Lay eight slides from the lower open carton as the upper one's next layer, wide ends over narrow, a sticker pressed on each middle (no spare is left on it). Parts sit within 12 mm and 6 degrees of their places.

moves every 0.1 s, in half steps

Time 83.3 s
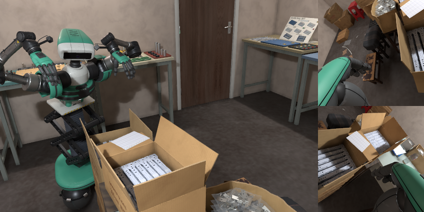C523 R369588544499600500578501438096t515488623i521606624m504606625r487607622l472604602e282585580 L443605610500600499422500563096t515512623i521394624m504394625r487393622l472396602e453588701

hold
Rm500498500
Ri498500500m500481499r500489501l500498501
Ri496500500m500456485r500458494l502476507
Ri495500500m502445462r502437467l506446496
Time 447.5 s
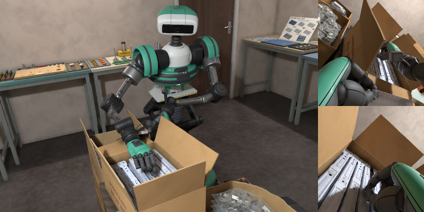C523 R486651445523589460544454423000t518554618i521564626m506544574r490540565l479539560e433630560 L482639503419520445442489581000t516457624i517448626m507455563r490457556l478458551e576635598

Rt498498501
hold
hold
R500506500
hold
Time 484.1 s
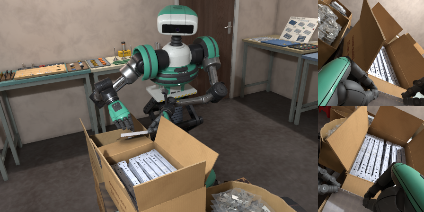C523 R465632496529595509540497408000t515538625i517549625m506545564r490541557l478541552e414627582 L483639503419521445442489581000t515457624i517448626m507455563r490457556l478458551e576635598

Ri501495498r500501499l500501500
hold
hold
R505498467501500509500
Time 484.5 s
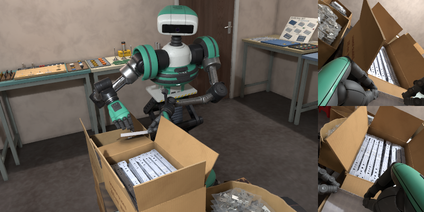C523 R465632496528595510540497408000t515538625i518549625m506545564r490542557l478542552e414627582 L482639503419521445442489581000t515457624i517448626m507455563r490457556l478458551e576635598

R506496436500502517500
R507496429499504519500
R506498442498504516500e491428458
R505496450498502514500
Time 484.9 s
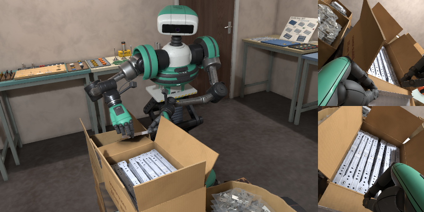C523 R466632482515598510539503408000t515538625i518548625m506545564r490542557l478542552e412613572 L482639503419521445442489581000t516457624i517448626m507455563r490457556l478458551e575635598

R503496454499502513500
R502498453499504513500e516466461
R502500447498506514500e539512451
R507502440498504516500e563544441
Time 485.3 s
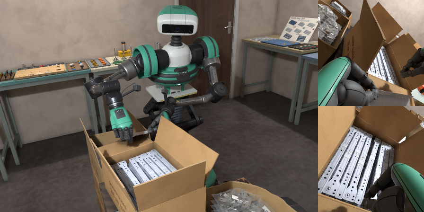C523 R466632472505599510535507407000t515538625i518548625m506545564r490542557l478542552e416606563 L482639503419521445442489581000t516457624i517448626m507455563r490457556l478458551e575635598

R510504437500504517500t502511497i500496499e577546438
R512506434501504520500e586532437
R518514419501506524500e599508430
R525524406501508529500
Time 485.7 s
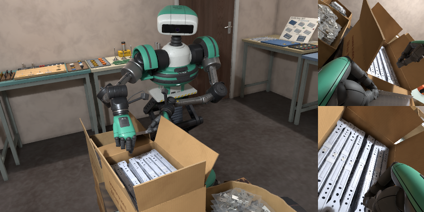C523 R467633458493599511531512406000t515539625i517550625m506545564r490542557l478542552e434612548 L482639503419521445442489581000t516457624i517448626m507455563r490457556l478458551e575635598

R527528412500506526500
R523524432500504522500
R512514464498504514500
hold
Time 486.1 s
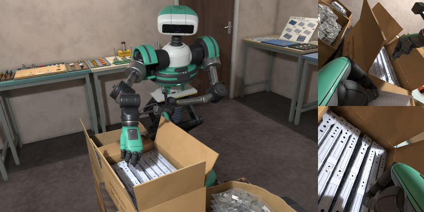C523 R471637443479597513525518405000t515540625i517550625m506545564r490542557l478542552e452606538 L483639503419520445442489581000t516457624i517448626m507455563r490457556l478458551e575635598

R498502499497500501500
hold
hold
hold
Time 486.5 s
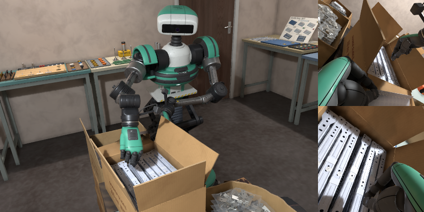C523 R471638443479597512526518405000t515540625i517550625m506545564r490542557l478542552e452607538 L482639503419521445442489581000t516457624i517448626m507455563r490457556l478458551e575635598

hold
hold
R498508499502500501500t501507498i501495499
R499518497504500501500t500502499i500499499
R499522497506500500500t500499500i500501500
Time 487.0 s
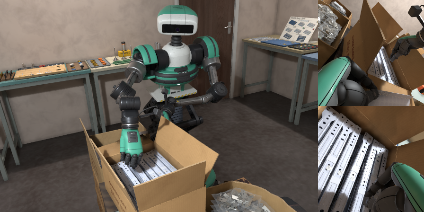C523 R470640443478597514525520405000t515540625i517552625m506545564r490542557l478542552e453606538 L482639503419521445442489581000t516457624i517448626m507455563r490457556l478458551e576635598

R499522497506500500500t500498500
R499522497506500502500t500498500i500501500
R500520496506500502500t500497500i499502501
R499512497t500495500i499507501m500500502r500499501l500499501
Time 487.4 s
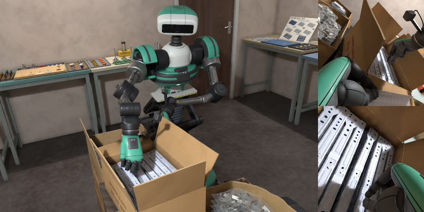C523 R470645442477596519525524406000t515537625i516554626m507545564r490542557l478542552e457605537 L482639503419521445442489581000t516457624i517448626m507455563r490457556l478458551e576635598

Rt500490500i498511500m500498504r500499504l500498504
Rt501488500i499514500m500497505l500499503
Rt500492499i499510499m500498505l501499505
Rt500497500r500498504l501499504
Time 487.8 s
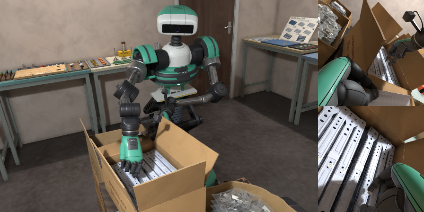C523 R470645442477596518525524406014t515526624i515567626m507542570r490541561l478540557e457605537 L482639503419521445442489581000t516457624i517448626m507455563r490457556l478458551e576635598

Rm500500502
Rm500500502r500499503
Rm500500502r500500502l500500501
Ri501502500
Ri501502500
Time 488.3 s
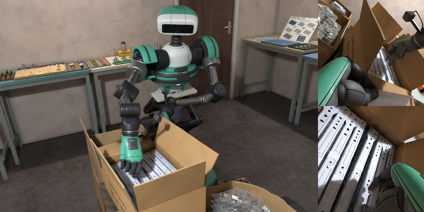C523 R470645442477596518525524406014t515526625i515568625m507542572r490539565l478539559e457605537 L482639503419521445442489581000t516457624i517448626m507455563r490457556l478458551e576635598

Ri501502500
Ri501503500 Lt501476488i505527485
Ri501503500
Ri501503500
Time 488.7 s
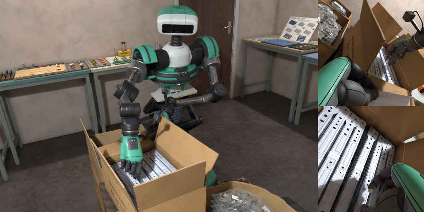C523 R470645442477596518525524406016t515526625i517571625m507542572r490539565l478539559e457605537 L482639503419521445442489581000t515458624i517449625m507455563r490457556l478458551e576635598

Ri501503500
Ri501503500
Ri501504500
Ri502504500
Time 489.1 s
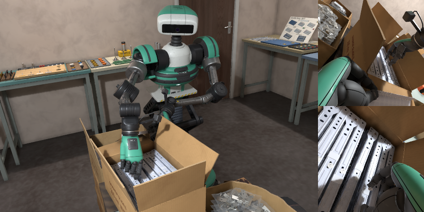C523 R470645442477596518525524406018t515526625i518575625m507542572r490539565l478539559e457605537 L482639503419521445442489581000t515457624i517449625m507455563r490457556l478458551e576635598

Ri502504500
Ri502504500
Ri502502500
hold
